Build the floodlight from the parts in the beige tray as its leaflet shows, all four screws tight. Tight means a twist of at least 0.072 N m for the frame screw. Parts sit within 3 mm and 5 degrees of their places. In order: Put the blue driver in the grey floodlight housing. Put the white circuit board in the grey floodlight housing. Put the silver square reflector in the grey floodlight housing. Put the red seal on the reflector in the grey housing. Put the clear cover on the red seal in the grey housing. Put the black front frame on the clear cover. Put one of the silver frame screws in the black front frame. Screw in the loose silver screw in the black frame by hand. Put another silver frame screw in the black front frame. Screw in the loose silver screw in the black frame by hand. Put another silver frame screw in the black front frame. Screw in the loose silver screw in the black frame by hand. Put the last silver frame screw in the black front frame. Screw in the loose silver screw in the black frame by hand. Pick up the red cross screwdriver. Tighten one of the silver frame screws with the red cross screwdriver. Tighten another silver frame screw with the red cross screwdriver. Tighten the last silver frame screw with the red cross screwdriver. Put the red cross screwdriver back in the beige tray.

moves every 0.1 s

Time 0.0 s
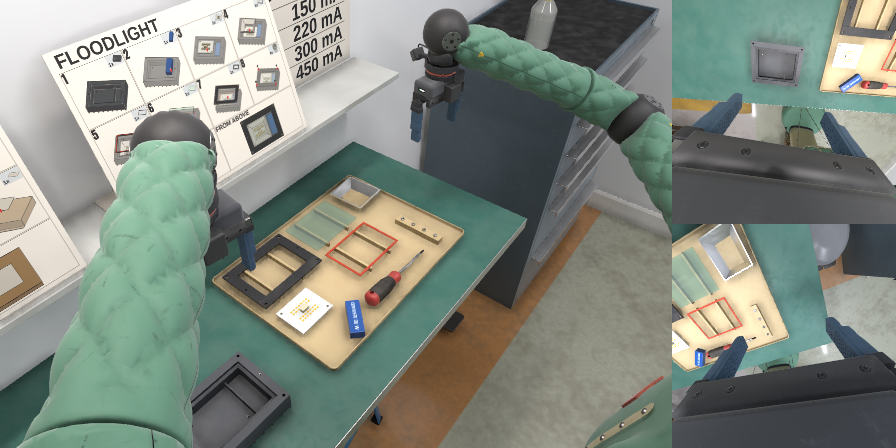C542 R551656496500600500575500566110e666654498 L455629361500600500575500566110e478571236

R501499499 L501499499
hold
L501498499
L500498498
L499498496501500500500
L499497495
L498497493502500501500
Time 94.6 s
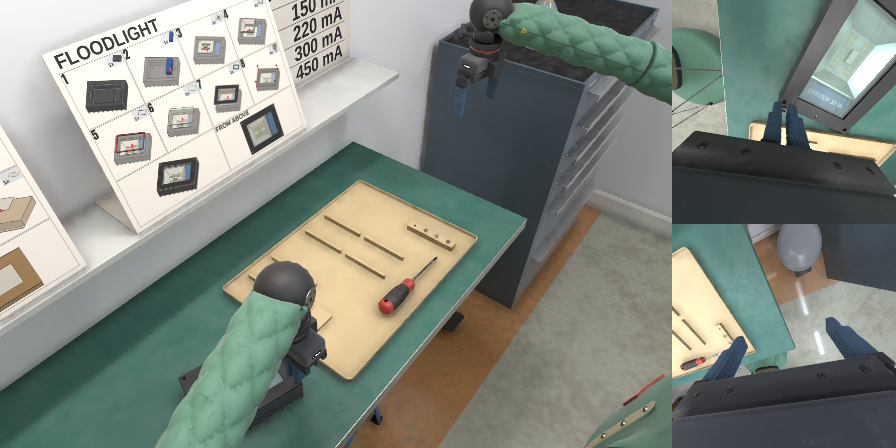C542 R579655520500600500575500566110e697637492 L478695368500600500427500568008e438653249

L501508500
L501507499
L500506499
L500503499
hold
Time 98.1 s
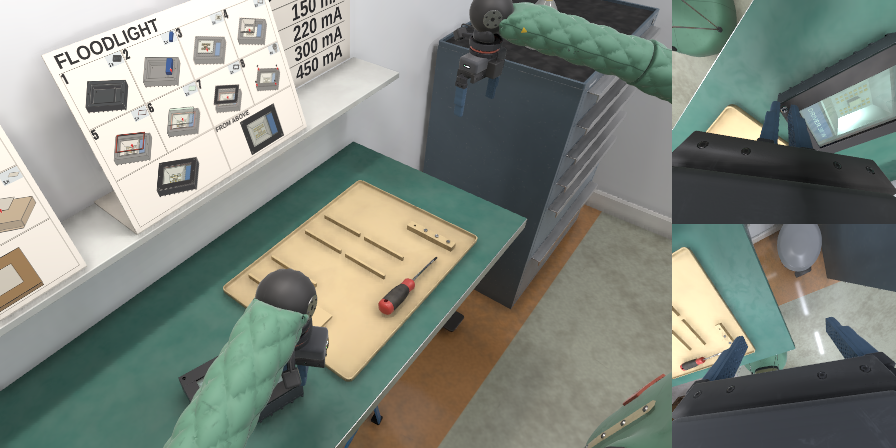C542 R579655520500600500575500566110e697636492 L478698368500600500402500517013e438659249

L501499499
hold
L500499500500484500500
L500499499500462500500e498499504
L501498499500449500500
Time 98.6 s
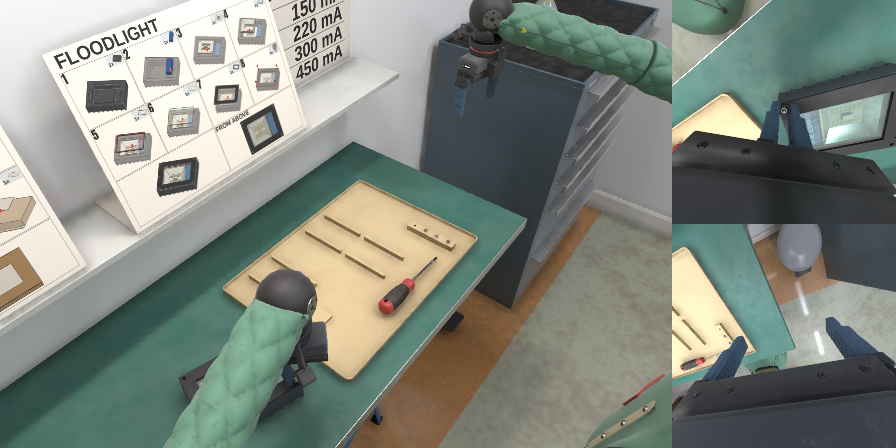C542 R579655520500600500575500566110e697636492 L478699368500600500402500482013e438659249

L501498499500446500500
Re493501502 L501499499500445500500e499498504
L500499499500446500500
L500498499500447500500
L501499499500446500500
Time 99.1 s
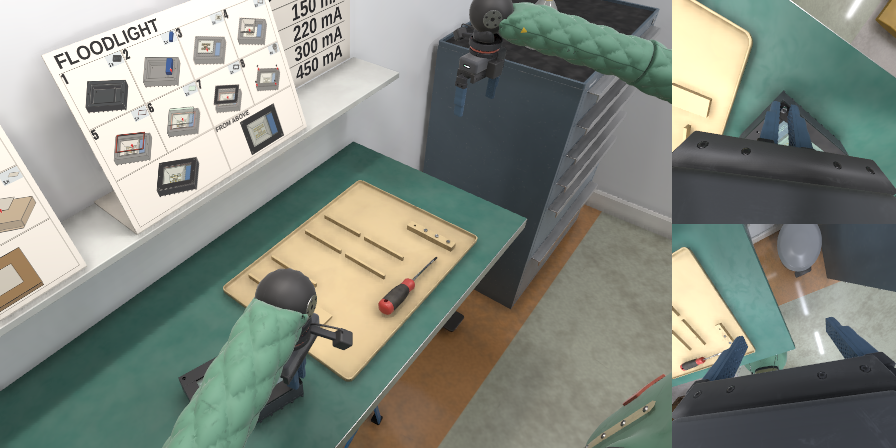C542 R579655520500600500575500566110e697636492 L478699368500600500466500406013e438658249

Re493501502 L501499499500447500500e499498504
L500499500500447500500
L500498500500447500500
L501499499500447500500e499500503
L501499499500446500500
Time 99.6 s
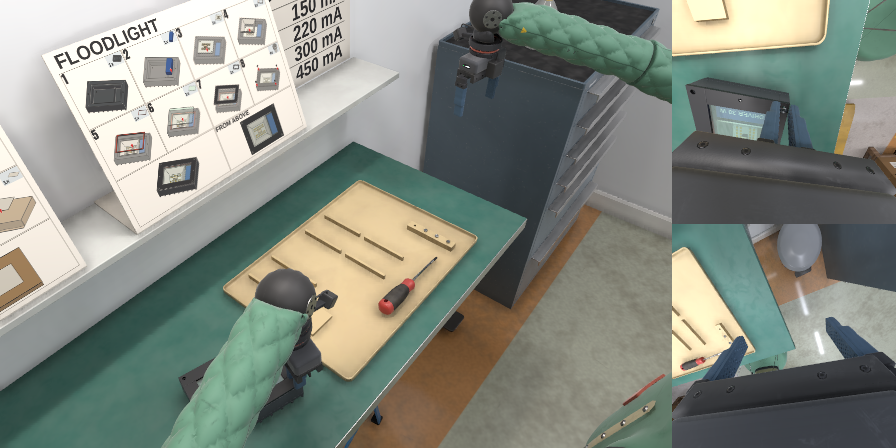C542 R579655520500600500575500566110e697636492 L478699368500600500562500422013e438657249

L501498499500447500500
Re493501502 L500499499500447500500e499498504
L500499499500446500500
L501498499500446500500
L501499499500446500500
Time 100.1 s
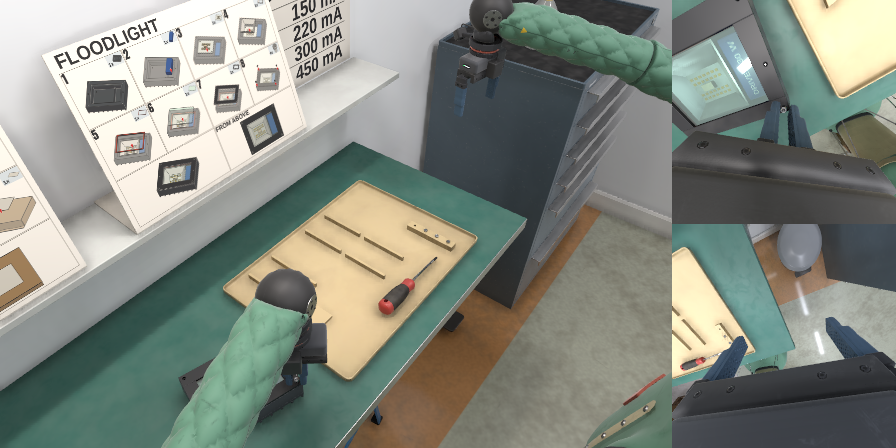C542 R579655520500600500575500566110e697636492 L478699368500600500599500512013e438656249

Re493501502 L500499499500446500500e499498504
L500499499500447500500
L501498500500447500500
L501498500500448500500e499498505
L500499499500448500500
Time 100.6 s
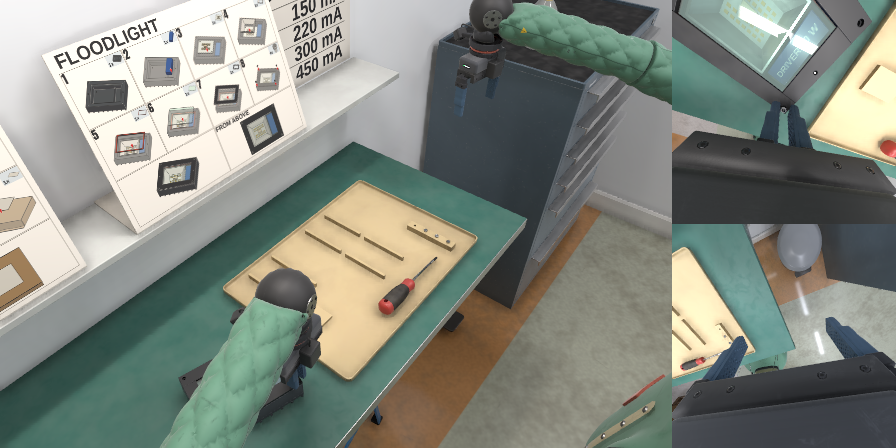C542 R579655520500600500575500566110e697637492 L478699368500600500542500591013e438655249

L500499499500447500500
L501498499500446500500
L501499499500446500500e499498503
L500499499500447501500
L500498499500446501500
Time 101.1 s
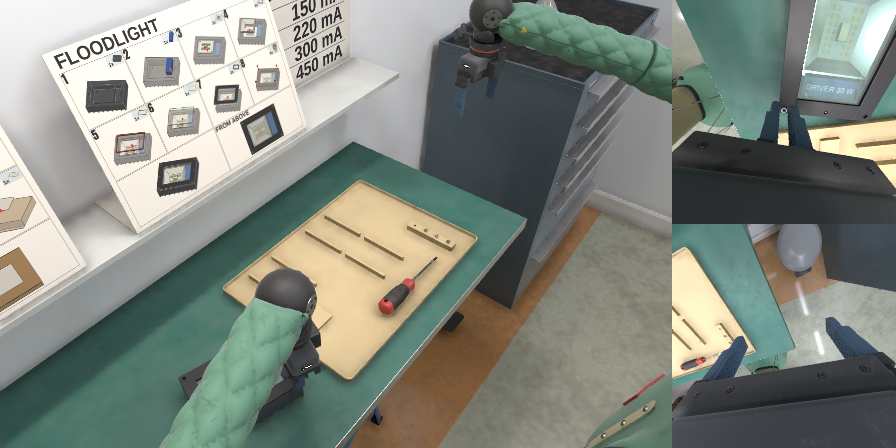C542 R579655520500600500575500566110e697636492 L478699368500600500444500583013e438654249

L501499499500451500494
L501499500500472500500e499497504
L500499500501491500500
hold
hold
